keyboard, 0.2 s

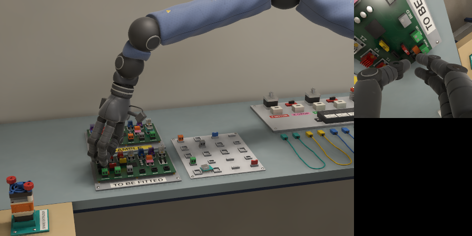R -208 722 1446, -30 94 -18, -40 -29 -87, 8, tips 0 -16 176, 15 14 178, -15 14 178. Base. Camera 774, 0 39 92, 100 1 0

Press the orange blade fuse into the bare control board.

> d1 r9 s1 e3 l1 z8
